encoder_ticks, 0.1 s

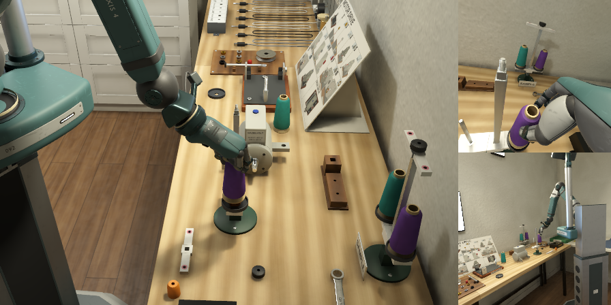R joints -30 28 134 -22 36, 452 268 211, -5 38 -92, 100 4 -4, 19, tips 15 22 124, 15 68 125, 7 45 63. Torso joints 762. Base. Camera 914 -401 848, -46 65 -60, 81 58 0
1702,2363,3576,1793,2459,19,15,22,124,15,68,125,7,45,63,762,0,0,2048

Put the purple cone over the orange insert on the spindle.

1702,2374,3576,1782,2459,4,16,40,120,17,52,120,7,45,63,762,0,0,2048
